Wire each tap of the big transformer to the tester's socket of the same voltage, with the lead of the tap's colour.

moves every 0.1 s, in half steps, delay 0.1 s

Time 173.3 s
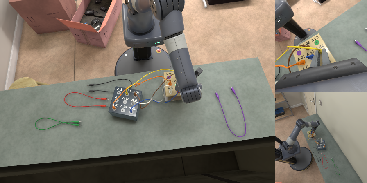C569 R546714344513582556597500477010e514612371

R497524501
R497520501
hold
hold
hold
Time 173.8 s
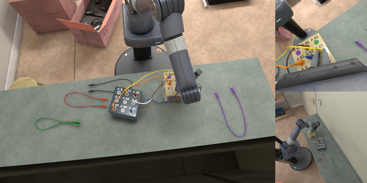C569 R546715344513582556597500477010e514613370

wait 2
R497508501
R497498501
R497496501
hold
R497496501
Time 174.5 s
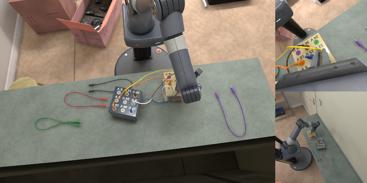C569 R546715344513582555597501477010e514612371

hold
hold
R497496501500498500516
hold
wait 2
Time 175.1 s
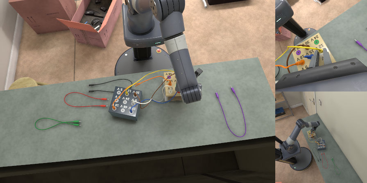C569 R546715344512582555597501478017e514612371

R496492498496504498500
R495478491492510494500
R495468487489518489500
R495466485488528482500
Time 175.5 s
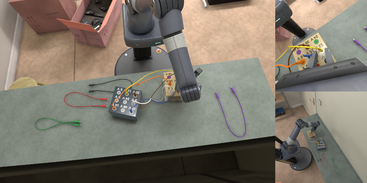C569 R545713343515584552597498474026e513610372

R495470485487538479500
R497472486485544479500
R502474486484548480500
R506478485486548481500
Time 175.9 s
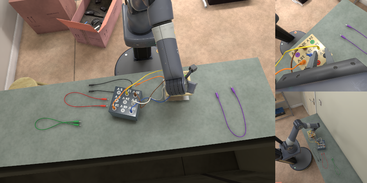C569 R545707339540584537585481451026e504601378

R514486488488550482500
R521498492489550485500
R527506494489552489500
R528512495492554494500
